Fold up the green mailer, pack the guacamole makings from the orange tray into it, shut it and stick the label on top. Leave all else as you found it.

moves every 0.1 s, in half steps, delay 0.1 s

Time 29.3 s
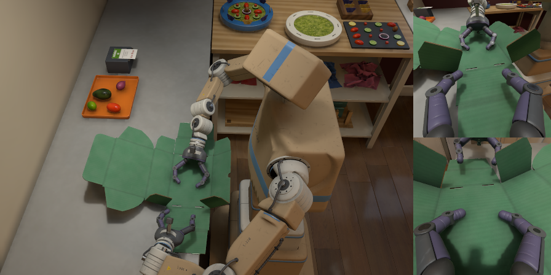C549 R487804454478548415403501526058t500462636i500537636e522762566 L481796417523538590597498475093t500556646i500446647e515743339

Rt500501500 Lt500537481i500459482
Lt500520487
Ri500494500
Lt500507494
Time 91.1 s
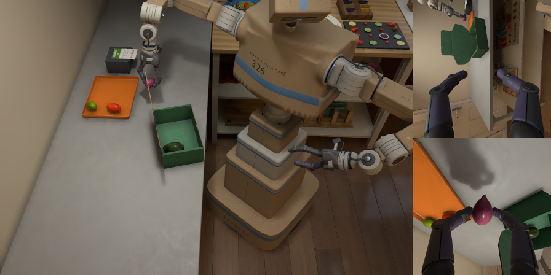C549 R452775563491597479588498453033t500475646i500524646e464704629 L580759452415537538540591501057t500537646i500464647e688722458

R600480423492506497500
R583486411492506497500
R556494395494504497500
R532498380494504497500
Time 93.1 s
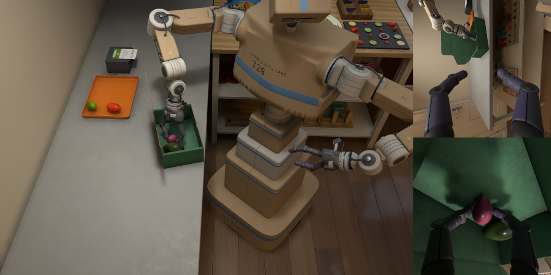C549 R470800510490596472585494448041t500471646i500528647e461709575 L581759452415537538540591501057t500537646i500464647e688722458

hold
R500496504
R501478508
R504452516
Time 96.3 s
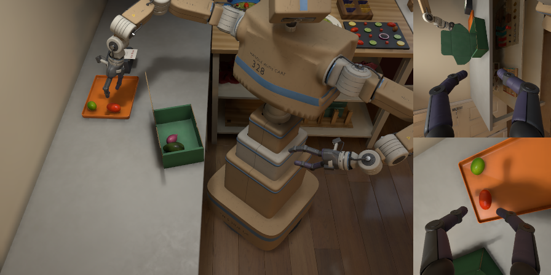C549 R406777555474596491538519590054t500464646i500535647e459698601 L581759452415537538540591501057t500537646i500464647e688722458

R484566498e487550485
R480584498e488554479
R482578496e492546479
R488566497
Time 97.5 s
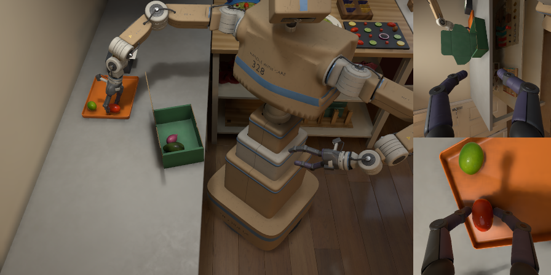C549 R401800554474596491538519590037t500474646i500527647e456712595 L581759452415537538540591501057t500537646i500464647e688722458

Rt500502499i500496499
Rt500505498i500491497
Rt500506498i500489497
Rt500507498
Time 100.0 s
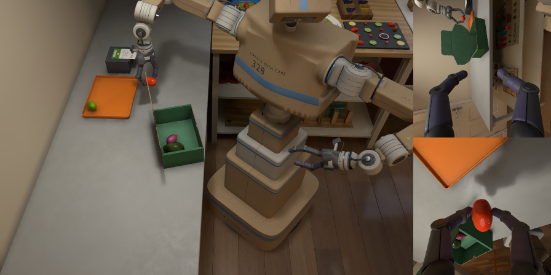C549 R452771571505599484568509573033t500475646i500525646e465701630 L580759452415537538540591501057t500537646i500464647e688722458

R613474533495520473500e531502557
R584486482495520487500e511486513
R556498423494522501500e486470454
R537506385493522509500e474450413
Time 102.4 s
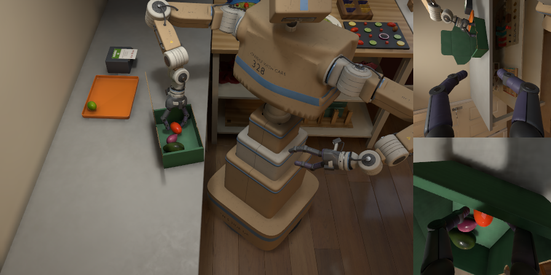C549 R472799525489596473586522545047t500468646i500532647e458704586 L581759452415537538540591501057t500537646i500464647e688722458

R505452515
R510418525
R513392535498500498500t500495500i500505500
R509396553493502491500t500494500i500506500
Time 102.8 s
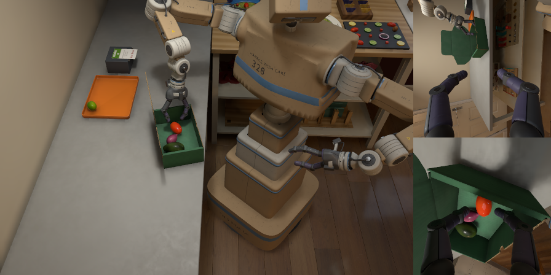C549 R473784530490595472586523545049t500467646i500532647e460696594 L581759452415537538540592501057t500537646i500464647e688722458

R503414571486502483500e511490638
R495450590477504472500i500503500e517546682
R492480600467504463500t500499500e537606704
R490496608462506456500
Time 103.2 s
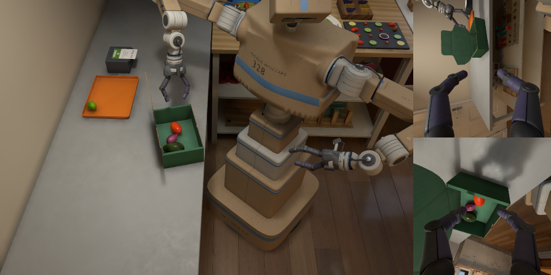C549 R473772546505590457591513540058t500462646i500537647e464704630 L581759452415537538540592501057t500537646i500464647e688722458

R492500610460506456500
R493500614458506454500e613636619
R494500622455506449500e616582591
R484502625455510449500e598516570
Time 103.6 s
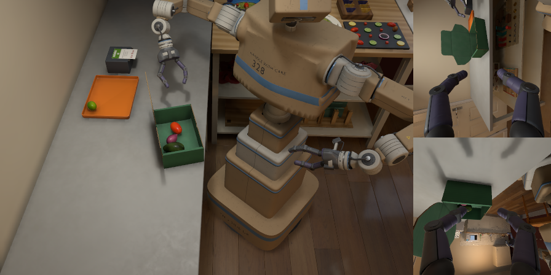C549 R472771572532562428594491534059t500462646i500537647e486732658 L581759452415537538540591501057t500537646i500464647e688722458

R454502584472532461500e562490540
R420504535493556473500e532504519
R400506492510570481500
R388508473518578484500
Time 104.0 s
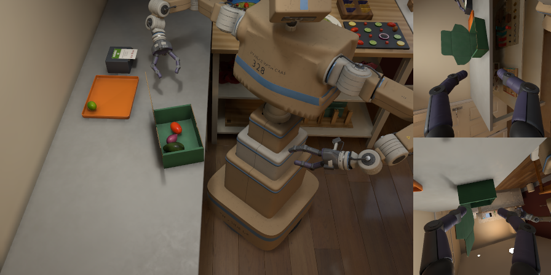C549 R457772578516552416597475503059t500462646i500537647e496734663 L580759452415537538540591501057t500537646i500464647e688722458

R385506465522582484500
R383504463522584484500e462500478
R381504462522586484500e439480466
R381504462521584486500e418454450
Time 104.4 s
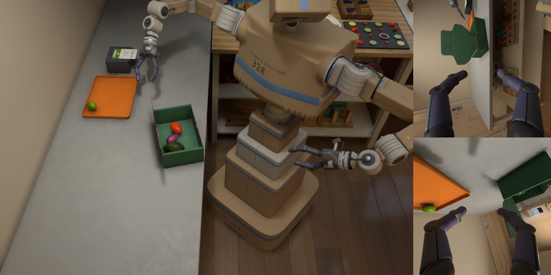C549 R429775570473567431573468440059t500462646i500538647e488733659 L580759452415537538541591501057t500537646i500464647e688722458

R383504461521584486500e401426426
R383504461521584486500
R379504460523586486500
R379504458523584486500
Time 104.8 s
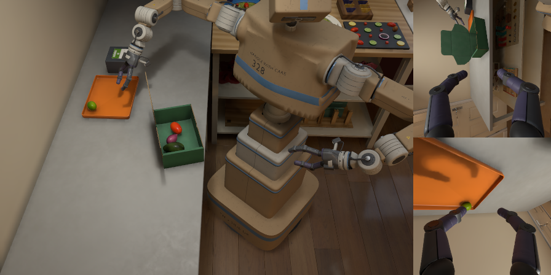C549 R403778563451580466523474406059t500462646i500538647e467715638 L580759452415537538541591501057t500537646i500464647e688722458

R397502462519572490500
R411500467517562492500
R430500473515550493500
R458498480508532497500
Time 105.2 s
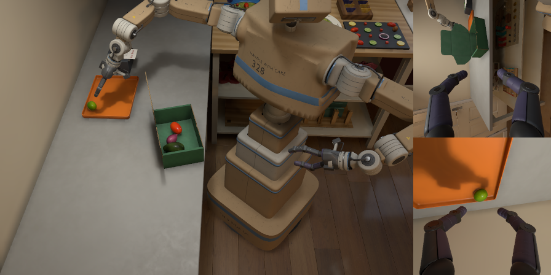C549 R387779559449586494485484402059t500462646i500538647e457705603 L580759452415537538541591501057t500537646i500464647e688722458

R485496489504516500500
hold
hold
hold
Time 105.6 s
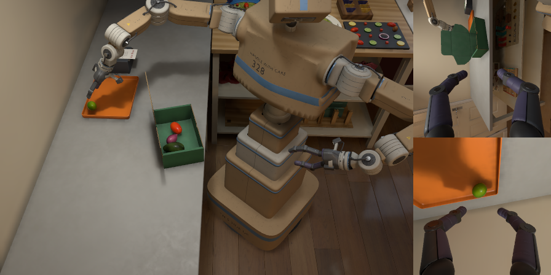C549 R385778557449586499478486404059t500462646i500538647e457706596 L581759452415537538540591501057t500537646i500464647e688722458

hold
hold
R492530501
R484562502
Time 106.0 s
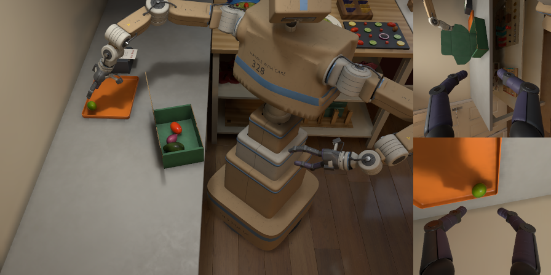C549 R384780557449586499478486404059t500462646i500538647e457707595 L581759452415537538540591501057t500537646i500464647e688722458

R480580504
R482574502
R484564502
R486548501t500505500i500495500
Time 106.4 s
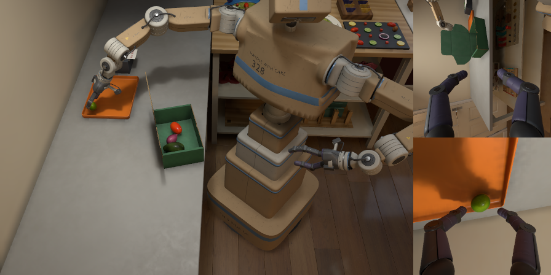C549 R379798557449586499478486404059t500462646i500537647e456717589 L580759452415537538540591501057t500537646i500464647e688722458

R492526501
Rt500505500i500495500
Rt500505500i500495500
Rt500505500i500495500
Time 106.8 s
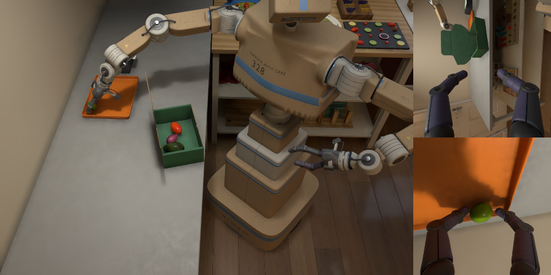C549 R378800557449586499478486404048t500468646i500532647e457720587 L581759452415537538540591501057t500537646i500464647e688722458

Rt500505500i500495500
Rt500505500i500495500
Rt500505500i500495500
Rt500501499i500497499
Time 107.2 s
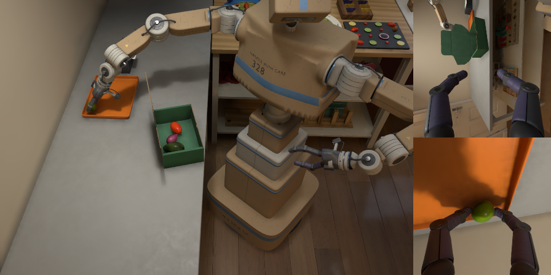C549 R378800557449586499478486404039t500473646i500528647e457720587 L581759452415537538540591501057t500537646i500464647e688722458

Rt500504499i500492498
R502498502t500506498i500489497
hold
R502494502t500507498
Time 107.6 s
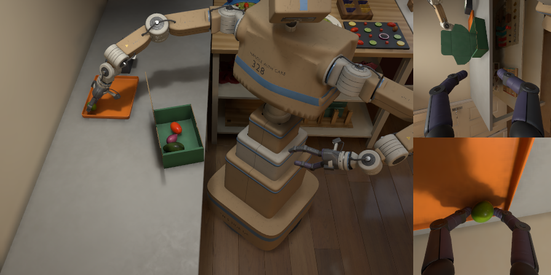C549 R378800557449586499478486404037t500473646i500526646e457720587 L581759452415537538540591501057t500537646i500464647e688722458

R502484502
R504466502
R514430503
R524406502
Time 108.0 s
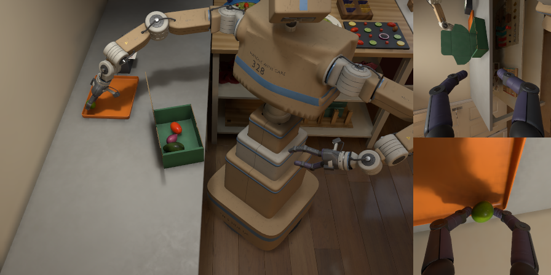C549 R379793557449586499478486404036t500473645i500526646e456716590 L580759452415537538540591501057t500537646i500464647e688722458

R522424502
R512464503
hold
R502496500
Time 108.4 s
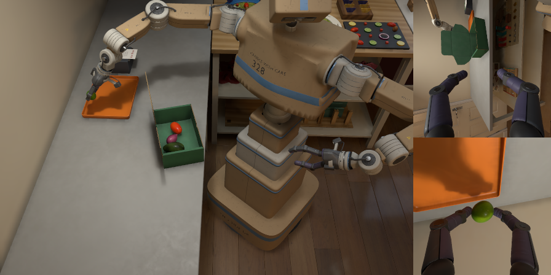C549 R381784557449586499478486404036t500473645i500526646e457710593 L580759452415537538540591501057t500537646i500464647e688722458

hold
hold
R553488513487494487500
R606478524474490475500
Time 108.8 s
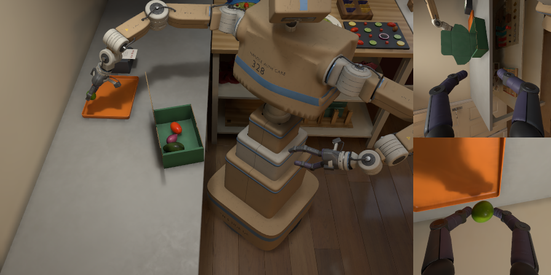C549 R385783558452587496479484404036t500473645i500526646e456709598 L580759451415537538540591501057t500537646i500464647e688722458

R632472531469488471500
R634474529467486467500
R632476527467486465500
R630476525467486467500
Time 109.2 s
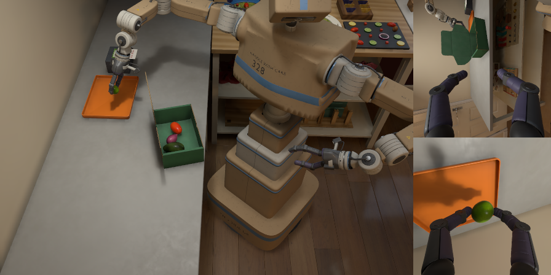C549 R413778563472592472482466408036t500473645i500526646e461711627 L581759452415537538540591501057t500537646i500464647e688722458

R632476525467488467500
R634476527467486465500
R636476527467486465500
R634478527467486465500e565550575
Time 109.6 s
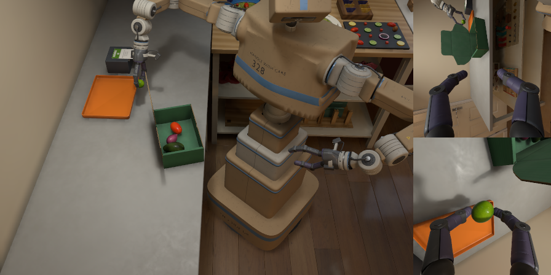C549 R444773568498585447479448417036t500473645i500526646e472719646 L580759452415537538540591501057t500537646i500464647e688722458

R634478525465486465500e574552571
R629478516469486469500e569550557
R608484482486488483500e532524523
R588492438502490498500e477490484
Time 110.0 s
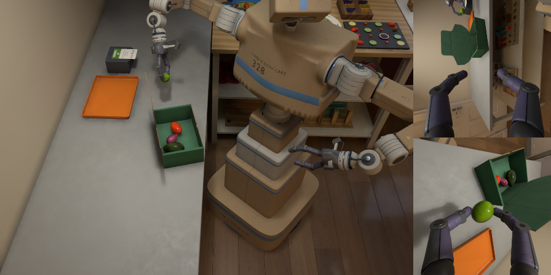C549 R466770569515575435476439424036t500473645i500526646e485728658 L581759452415537538540591501057t500537646i500464647e688722458

R566498398519494512500
R554500379528496519500
R546502374530498523500
R546504376530498525500e412380283
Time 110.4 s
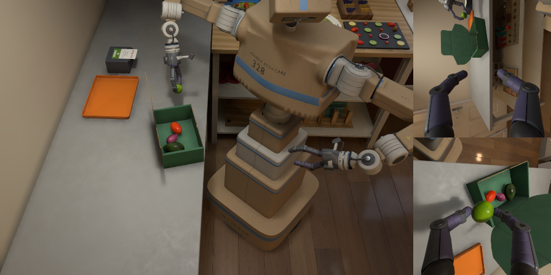C549 R478771543505588453486454412036t500473645i500526646e464711633 L580759452415537538541591501057t500537646i500464647e688722458

R548504378528498525500e459390261
R548504376530498525500e504406247
R539528391524498520500e529454286
R523560412517498516500
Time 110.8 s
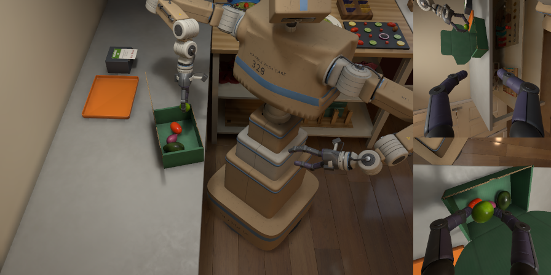C549 R486776519491595471494470405036t500473645i500526646e462693585 L581759451415537538540591501057t500537646i500464647e688722458

R504594438
R492616457
R488598475
R493562487498500502500
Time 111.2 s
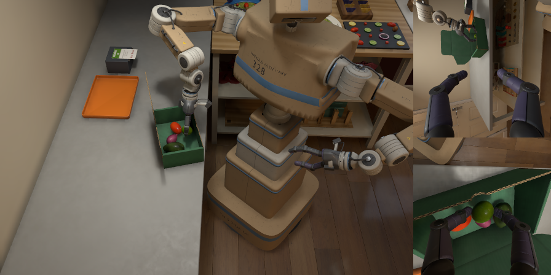C549 R485795511490596473495472404036t500473645i500526646e464706569 L580759452415537538541591501057t500537646i500464647e688722458

R497530494
R498514498t500506499i500491498
R498506502t500503499i500496499
Rt500499500i500501500
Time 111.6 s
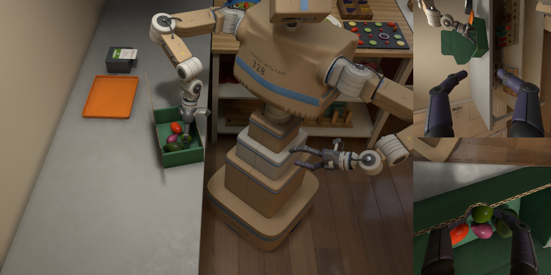C549 R484800509489596473495472404037t500473646i500527646e464709568 L581759452415537538540591501057t500537646i500464647e688722458

Rt500497500i500503500
Rt500496500i500504500
Rt500495500i500505500
hold
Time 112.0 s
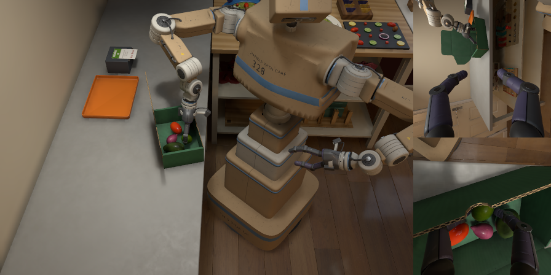C549 R484800509489595472495472404047t500468646i500531647e464709568 L581759452415537538540591501057t500537646i500464647e688722458

hold
hold
R503482506
R505458515
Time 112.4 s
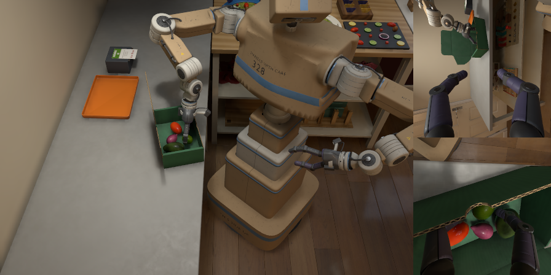C549 R484798510489595472495472404049t500467646i500533647e464709568 L581759452415537538540591501057t500537646i500464647e688722458

R508426523
R511400529t500497500i500503500
R510394541500498498500t500496500i500504500
R507404553499496494500
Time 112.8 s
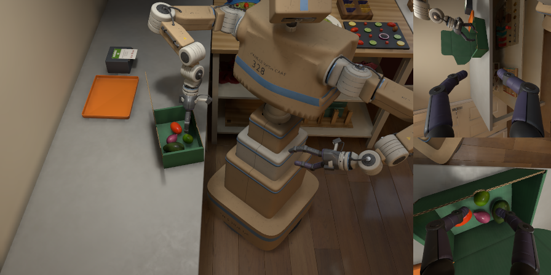C549 R486781515489595472495471404053t500465646i500535647e463697576 L581759452415537538540592501057t500537646i500464647e688722458

R497430578491488487500
R484460605484482478500
R476484620482478474500
R476490624480476474500
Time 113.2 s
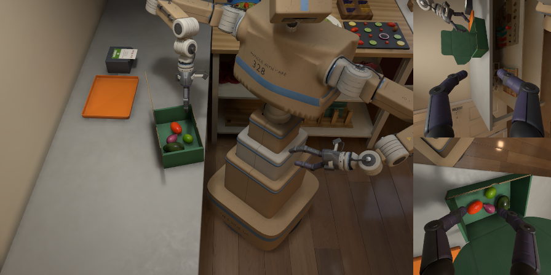C549 R484771534505593462501462407057t500463646i500536646e459701609 L581759452415537538540592501057t500537646i500464647e688722458

R479486611474474473500
R482484585468476475500
R486476539454478476500
R491468493438480476500
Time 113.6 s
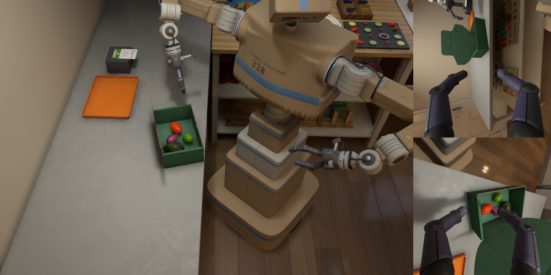C549 R481766550531574440508435424057t500463646i500536646e470717643 L581759452415537538540591501057t500537646i500464647e688722458

R493464465430482477500
R492466459430484479500
R493474469447490485500
R497486486473496491500
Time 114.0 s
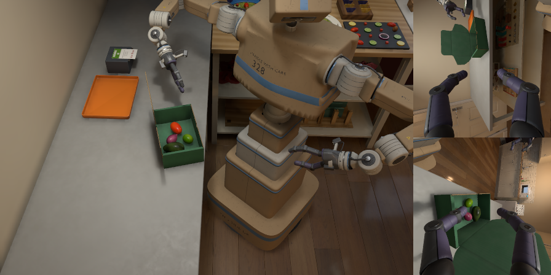C549 R479760543545542421504411455057t500463646i500537647e475721650 L580759452415537538540591501057t500537646i500464647e688722458

R502494496490498497500
R502496500496500500500
hold
hold
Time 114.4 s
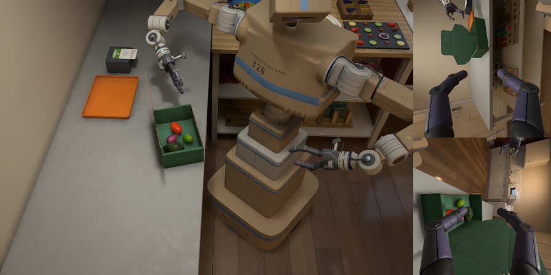C549 R480759542546537419503409460057t500463646i500537647e476722650 L581759452415537538540591501057t500537646i500464647e688722458

B500500499
B501502491
B503505479
B505509464
B507512452
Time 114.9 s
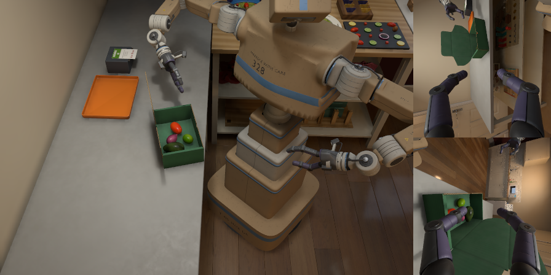C549 R479759545542537417502409460057t500463646i500537647e481722654 L577759451417537542540591499057t500537646i500464647e683722450

B509515440
B510517432
B511518426
B512518424
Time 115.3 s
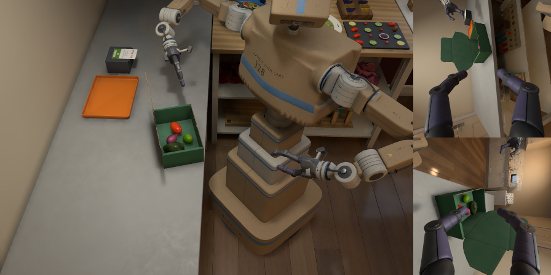C549 R481759557527537411494409460057t500463646i500537647e504722664 L560759447426537556540591492057t500537646i500464647e663722426

R502498502 B512518423
B512519422
B511518427
B510516435
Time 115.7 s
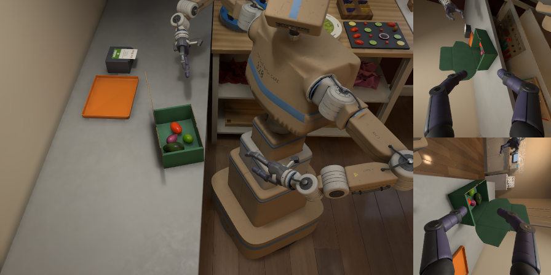C549 R486759572504537407485409462057t500463646i500537647e531722671 L535759446442537572537591483057t500537646i500464647e634722404

B508513443
B506511456
B504508469
B503504483
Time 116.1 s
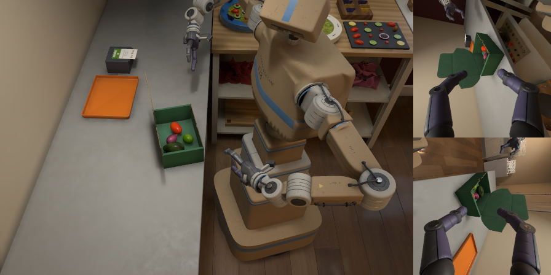C549 R490759580493537408480409465057t500463646i500537647e548722672 L523759449451537579534591478057t500537646i500464647e614722393

hold
hold
hold
hold
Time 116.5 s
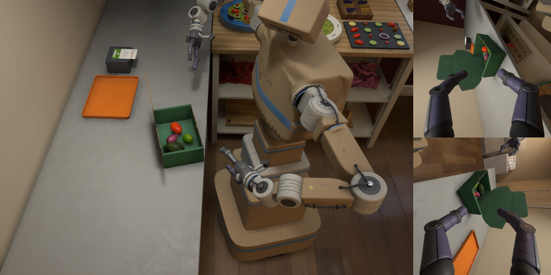C549 R490759581491537408479409465057t500463646i500537647e549722672 L521759449453537580534591477057t500537646i500464647e613722393

hold
hold
hold
R478468462502510502500 L459486508497476506500t500511500i500488500
R455438421506518505500 L414472514495452512500t500514500i500485500
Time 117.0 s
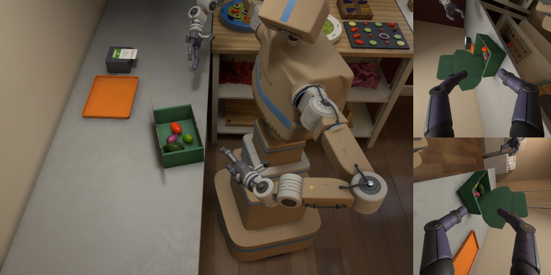C549 R490759581490538408479409465057t500463646i500537647e547721671 L520759449451537579534592478058t500538646i500464647e612722392

R445422402505522507500 L394464516496442516500
R443420402505524507500 L392462516496440516500
R443418400503524506500 L392462518496438516500
R443420402503524506500 L394462518496438516500
